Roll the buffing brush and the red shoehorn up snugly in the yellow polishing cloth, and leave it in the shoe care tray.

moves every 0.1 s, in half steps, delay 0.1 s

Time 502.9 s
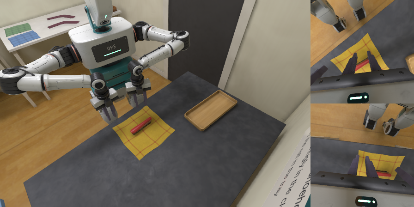C548 R431685392500600500575500566024e363596369 L472686416500600499595500532040e532610460

L504496551500452500500
L503498537500464500500
L502500518502480500500
hold
hold
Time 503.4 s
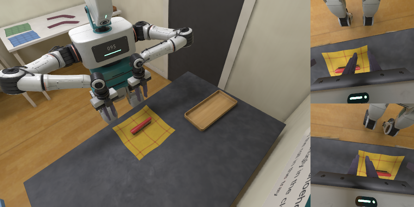C548 R431685392500600500575500566024e363596369 L473685427500600499576500565040e537609466

hold
hold
R502526502 L499526504500500500484e502506500
R503556504 L501556508
R503578506 L501576508
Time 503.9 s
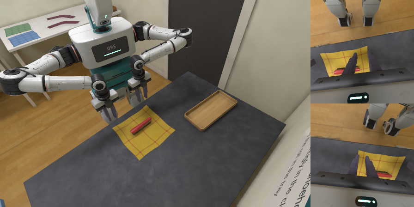C548 R432689392500600500575500566024e364597369 L473689428500600500575500566039e537609466

R503584506 L501584506
R499570504 L501570504
R500546502 L500548502
R500530500 L498530500
R500522500e508506499 L500522500
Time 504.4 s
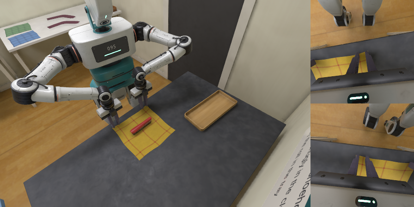C548 R432707393500600500575500566024e369607367 L473707429500600500575500566024e536620465

R500512500
hold
hold
R502502502500500500490 L498502498500500500490
R503502504500500500490 L497502496500500500490
R505502505500500500490 L495502495500500500490
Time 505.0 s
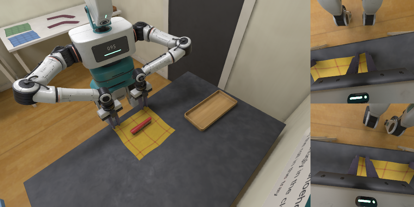C548 R432709393500600500575500566024e370608366 L473709429500600500575500566023e536622465

R505502505 L495502495500500500493
R505502505502500500492 L495502495500500502493
R505502507502500500493 L495502495500500502493
hold
R500502502500500500495 L500502498500500500495
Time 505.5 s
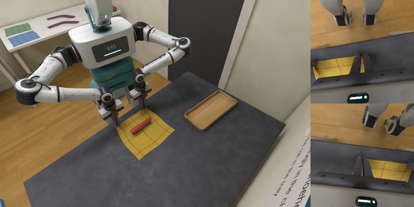C548 R434709394500600500575500566005e372608366 L472709428500600499576501566003e535622464

hold
L500502500
hold
hold
R511480491 L508480487
R525458481 L516456472502500500500e500468498
